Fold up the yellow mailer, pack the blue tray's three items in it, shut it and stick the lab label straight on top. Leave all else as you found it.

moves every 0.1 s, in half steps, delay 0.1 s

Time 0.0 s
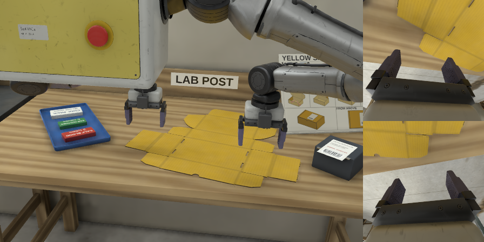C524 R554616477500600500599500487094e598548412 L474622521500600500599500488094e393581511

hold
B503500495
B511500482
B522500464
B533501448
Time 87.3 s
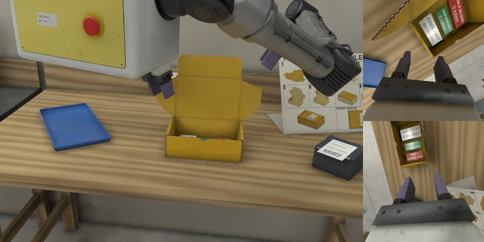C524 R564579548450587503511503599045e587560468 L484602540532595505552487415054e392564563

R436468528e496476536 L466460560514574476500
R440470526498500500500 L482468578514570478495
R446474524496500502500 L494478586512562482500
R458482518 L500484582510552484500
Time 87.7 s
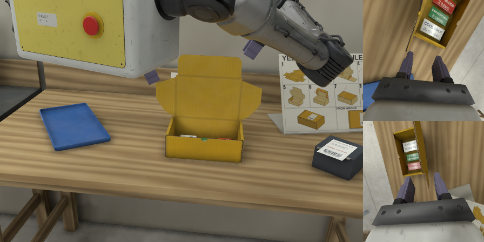C524 R552573554450587501511505599045e585557475 L479595555546589494503491400044e376550566

R478488510 L502490552506530488500
R492496502
R500500498
hold
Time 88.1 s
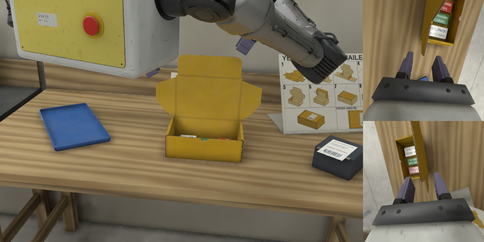C524 R549572555450586501511506599045e583556477 L479594561550586490490494401044e374548567

hold
hold
R488518496502498500485
R476536492504498498467
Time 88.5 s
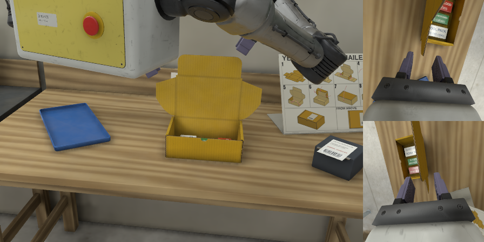C524 R548573555450586501511505599045e583557477 L479594561550586490490494401044e375548567

R468548492506500498500
R470548494
R474548498502500500500
R476542500502498500478
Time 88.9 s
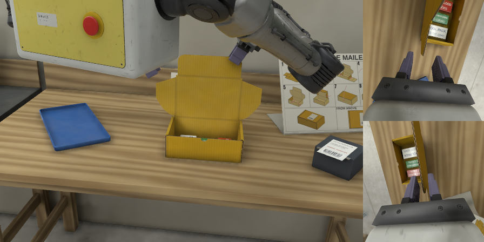C524 R542582553450587503511502599013e581563474 L479594561550586490490494401044e375548567

R484526500
R494510500500500500500
hold
R498506496502500500500
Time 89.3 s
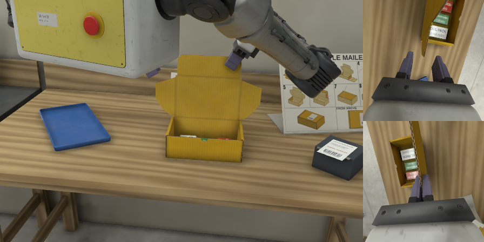C524 R540585554450587504510501599002e580564474 L479594561550586490490494401044e375548567

R496508478524500498500
R494512458548500496500
R494518446564500494500
R494520448568500494500
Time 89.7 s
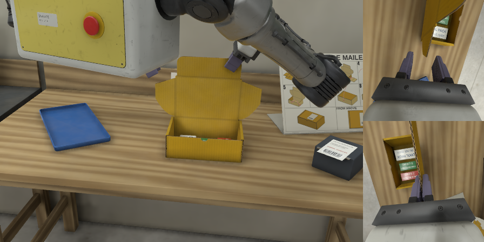C524 R540585547453584528510473596002e584569459 L479594561550586490490494401044e375548567

R494524458570500494500
R496526466572500494500
R496526472572500492500
R496528476572500492500
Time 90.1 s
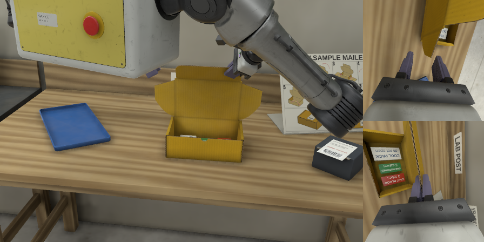C524 R539588540457561566507429570002e584575433 L479594561550586490490494401044e375548567

R496528482570500492500
R496528486566500494500
R498524492554500496500
R498520498542498496500e514484490
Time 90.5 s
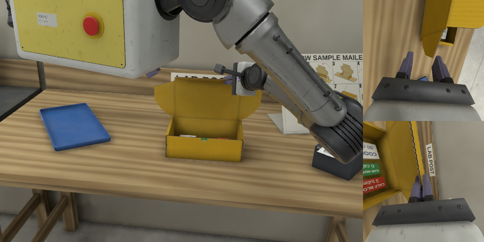C524 R538592536459526587503404529002e581577418 L479594561550586490490494401044e375548567

R498516502536500496500e538460518
R500518502538502496500e556440540
R506520502548502494500e538460548
R506524504560500492500e506500546
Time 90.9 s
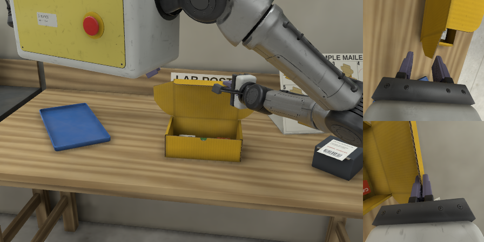C524 R539595537460499592500400499002e589569424 L479594561550586490490494401044e375548567

R500524502566500492500e480532546
R498522502562500492500
R498514502538500496500
R498504504508500498527
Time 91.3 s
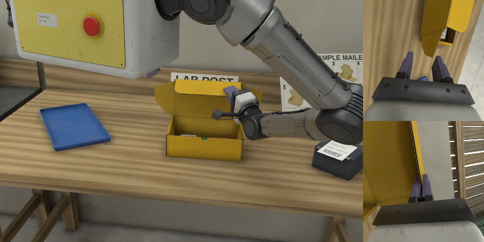C524 R539599537459465584496408460002e584575432 L479594561549586490490494401044e375548567

R502490506472500502500
R502482508448500506500
R504478508434502508500
R504476506432502506500
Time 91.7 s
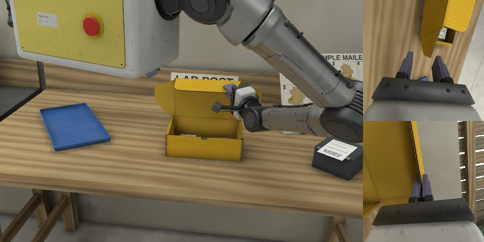C524 R539596539460491591499401489011e588570427 L479594561550586490490494401044e375548567

R506476502440498506500
R510478500450496506500e470532468
R520480500452498506500
R532476502444500506500
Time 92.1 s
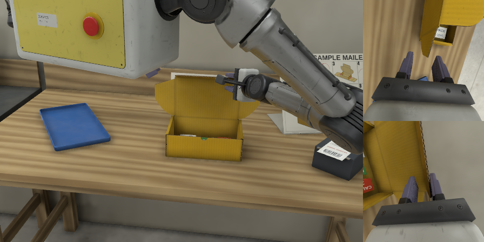C524 R541591539458524588503404528029e584575420 L479594561549586490490494401044e375548567

R542470502436500506515
R562464502430500506500
R576466502428500506500
R582484508428500506500
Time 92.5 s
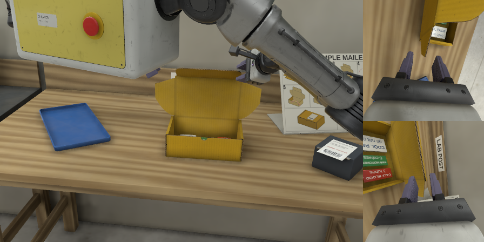C524 R553585539457560568508428569033e592565429 L479594561550586490490494401044e375548567

R576508516430500506500
R568524524430500508500
R560532528430500508500
R542542530434500506500
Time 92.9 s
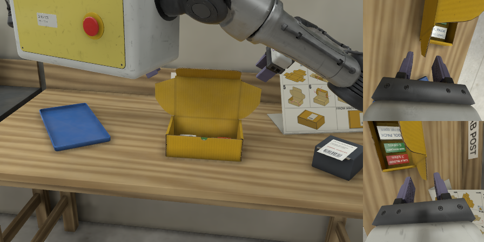C524 R567588544453582532511469595044e594559448 L479594561550586490490494401044e375548567

R522548530442498504500
R506534520464498502500
R502514508486500500500
L500500498500502500500
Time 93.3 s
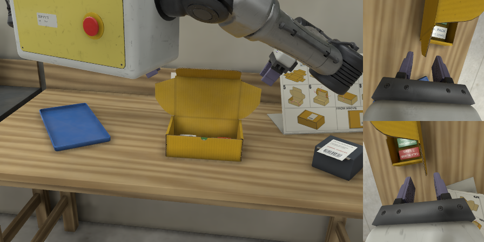C524 R570594548450586508510496599044e591558462 L479594561549586490490494401044e375548567

hold
R498502500500500500500
R496504502500500500485 L500504500502500500485
R488520506500496500500 L508518488512498500500
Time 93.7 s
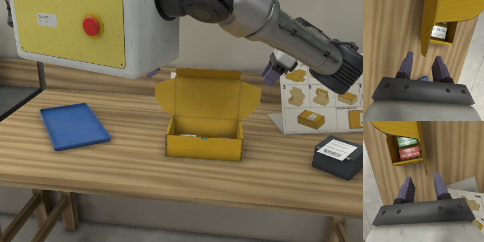C524 R570594548451587508511497599044e590558462 L479594561549586490489495401044e375548567

R478538512502494500467 L514534476520498500468e516520498
R468552514502494500500 L522548480516498498500
R468554512502494500500 L528554492
R470550510 L532554498502500500500
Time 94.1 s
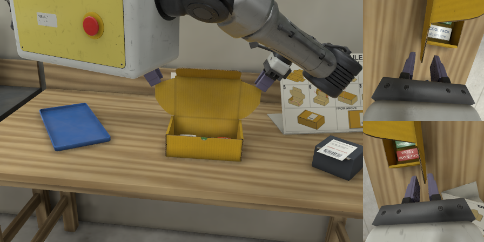C524 R564604550450586507506496600012e587562465 L483603558550587499491504401027e379553566

R476544506500498500488 L528546500502500500473
R484528504 L516528500
L504510500500500500500
R496508500
